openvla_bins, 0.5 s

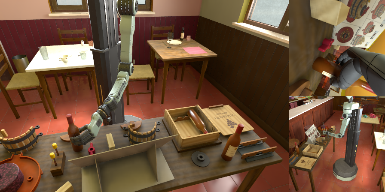R -367 225 932, -91 41 -5, 29 55 -78, 48, tips 20 23 149, 27 90 150, 4 90 150, -16 89 146. Base. Camera 810, 2 -82 -57

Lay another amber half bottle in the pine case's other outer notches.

129 113 117 128 128 128 71 128 128 128 128 128 128 128 128 128 128 128 128 128 128 128
